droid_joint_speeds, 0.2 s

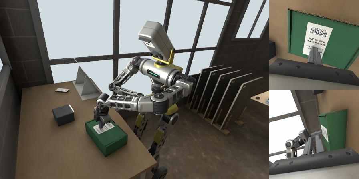R joints 33 27 -95 129 -56 -100 -7, 368 -53 140, 100 1 -7, -7 0 -100, 12. L joints 88 10 -99 67 97 -73 57, 516 -12 100, 0 -17 -99, 0 99 -17, 0. Torso joints 451. Base. Camera 837 588 736, -61 -63 -48, -75 65 8

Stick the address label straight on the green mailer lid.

[-0.02, 0.02, 0.00, 0.04, -0.02, 0.00, -0.02, 0.89, -0.01, 0.15, -0.04, 0.45, -0.12, 0.09, 0.32, 1.00, 0.000, 0.000, 0.000, 0.00]
